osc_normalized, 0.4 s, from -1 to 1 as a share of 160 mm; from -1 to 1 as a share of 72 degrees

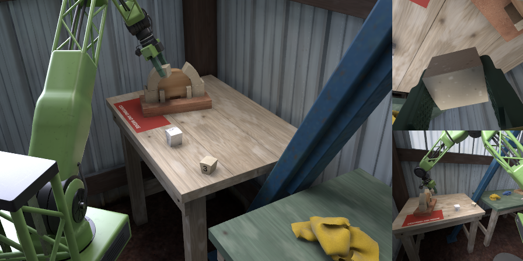R 940 65 212, 2 -45 -89, 100 3 0, 50. Base. Camera -512 -571 815, 82 29 -49, 31 -95 -4

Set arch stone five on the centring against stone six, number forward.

[0.481, 0.191, 0.046, -0.063, -0.014, 0.319, 0.25, 0.000, 0.000, 0.000]
